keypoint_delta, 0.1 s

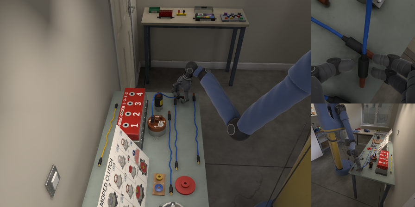R 143 1171 1373, -25 97 5, -46 -16 87, 32, tips 0 -28 159, 15 26 160, -15 26 160. Base. Camera 1193, -1 66 75, 100 1 0

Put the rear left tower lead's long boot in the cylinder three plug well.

R501500500498500500498500500t500500500i500500500m500500500
